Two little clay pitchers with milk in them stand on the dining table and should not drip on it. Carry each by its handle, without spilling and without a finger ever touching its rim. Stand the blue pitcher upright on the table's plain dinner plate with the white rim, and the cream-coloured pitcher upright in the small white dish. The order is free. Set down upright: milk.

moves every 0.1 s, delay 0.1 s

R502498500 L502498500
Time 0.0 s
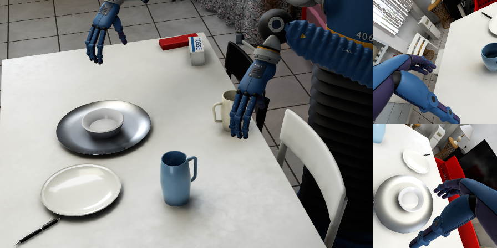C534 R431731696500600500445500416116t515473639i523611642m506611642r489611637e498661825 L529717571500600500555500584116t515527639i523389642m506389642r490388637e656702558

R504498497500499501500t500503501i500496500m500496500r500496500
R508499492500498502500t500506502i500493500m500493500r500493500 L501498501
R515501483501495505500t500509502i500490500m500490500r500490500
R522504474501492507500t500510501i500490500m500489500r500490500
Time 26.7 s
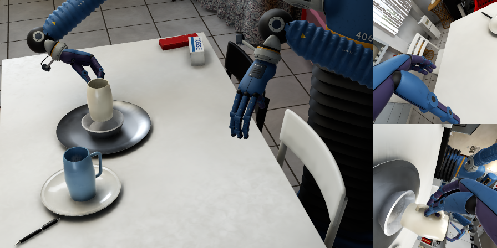C534 R413760685538557428589498545000t515538644i523557642m506548643r490549638e468679769 L529717571500600500555500584116t515527639i523389642m506389642r490388637e657702558

R501517501
R501513501
R502509501
R502505500
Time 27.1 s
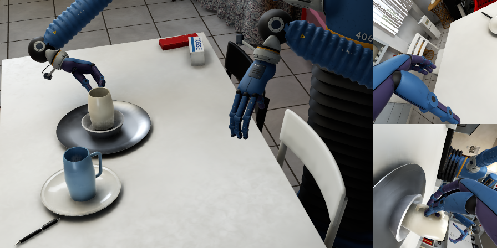C534 R413768685539557428589497545000t516538644i523557642m506548643r490549638e467682766 L529717571500600500555500584116t515527639i523389642m506389642r490388637e656702558

R502503500
R502502500
hold
hold
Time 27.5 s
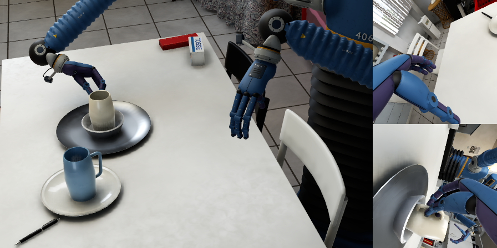C534 R413771685539557428589497545000t515537644i523557642m506548642r490549638e467683765 L529717571500600500555500584116t515527639i523389642m506389642r490388637e657702558

hold
R502498501t501513498i499492497m500494496r500499500
Rt501500500i500499500m500499500r500500501
Rt500499500i500501500m500501500r500501500
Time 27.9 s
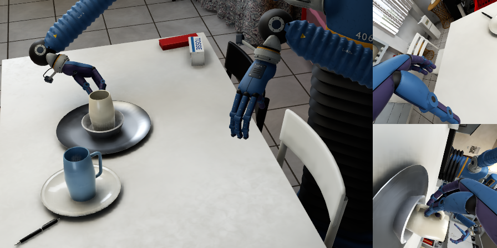C534 R413771685539557428589497545001t515537644i523558642m506549643r490549638e467683765 L529717571500600500555500584116t515527639i523389642m506389642r490388637e656702558

hold
Rt499500500i500501499m500501499r500502499
Rm500501499
Rt500495501i500505500m500505499r500506500
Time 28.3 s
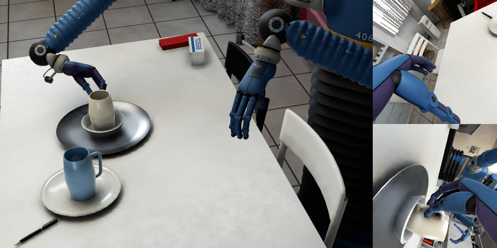C534 R413771685539557428589497545005t515535644i523560642m506550643r490550638e467683765 L529717571500600500555500584116t515527639i523389642m506389642r490388637e656702558

Rt500487501i499509500m500512499r500507499
Rt500483501i499512501m500514499r500512500
Rt500489500i500506501m500511500r500510500
Ri500501500m500503500
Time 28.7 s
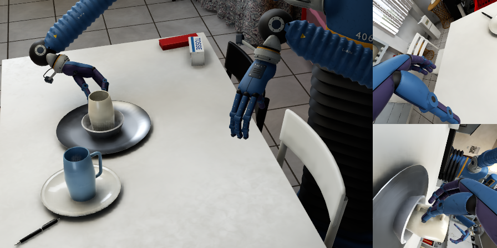C534 R413771685539557427589497545031t515521645i523570642m506563641r490561637e467683765 L529717571500600500555500584116t515527639i523389642m506389642r490388637e656702558

Ri500497500
Ri500497500
Ri500497500
Ri500497500
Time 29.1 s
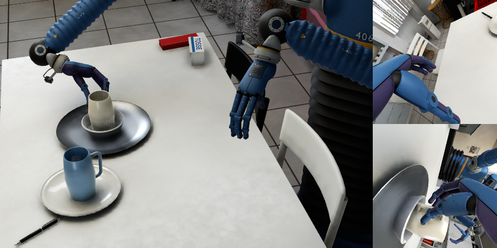C534 R413771685539557427589497545033t515519645i523568642m506564642r490565637e467683765 L529717571500600500555500584116t515527639i523389642m506389642r490388637e656702558

Ri500497500
Ri500497500
hold
R500495502t500495500i500504500m500505501r500505500
